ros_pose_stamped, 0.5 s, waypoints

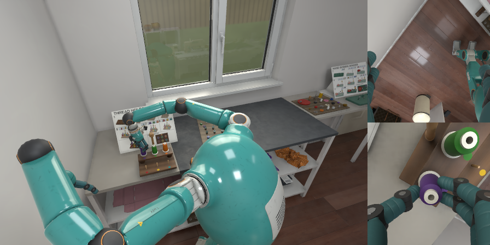R 566 12 131, -3 -14 -99, -100 6 2, 21, tips 0 -18 145, 12 19 146, -12 20 146. L 315 484 359, 0 0 -100, 0 -100 0, 126, tips 0 75 145, 12 -74 147, -12 -74 147. Base. Camera -195 528 892, 52 -65 -56, -80 -60 -6
right_pose: {position: {x: 0.5663, y: 0.0118, z: 0.1312}, orientation: {x: 0.685, y: -0.725, z: 0.039, w: 0.059}}
right_gripper: {position: 0.0205}
right_thumb: {thumb_x: 0.0000, thumb_y: -0.0183, thumb_z: 0.1452}
right_index: {index_x: 0.0115, index_y: 0.0188, index_z: 0.1459}
right_middle: {middle_x: -0.0115, middle_y: 0.0198, middle_z: 0.1461}
left_pose: {position: {x: 0.3154, y: 0.4838, z: 0.3588}, orientation: {x: 1.000, y: 0.000, z: 0.000, w: 0.001}}
left_gripper: {position: 0.1261}
left_thumb: {thumb_x: 0.0000, thumb_y: 0.0751, thumb_z: 0.1455}
left_index: {index_x: 0.0115, index_y: -0.0741, index_z: 0.1465}
left_middle: {middle_x: -0.0115, middle_y: -0.0741, middle_z: 0.1465}
base: {forward: 0.0000, left: 0.0000, turn_left: 0.000}

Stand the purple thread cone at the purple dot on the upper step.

right_pose: {position: {x: 0.5662, y: 0.0117, z: 0.1221}, orientation: {x: 0.685, y: -0.725, z: 0.039, w: 0.059}}
right_gripper: {position: 0.0060}
right_thumb: {thumb_x: 0.0000, thumb_y: -0.0033, thumb_z: 0.1391}
right_index: {index_x: 0.0115, index_y: 0.0085, index_z: 0.1426}
right_middle: {middle_x: -0.0115, middle_y: 0.0049, middle_z: 0.1405}
base: {forward: -0.0001, left: -0.0001, turn_left: 0.000}
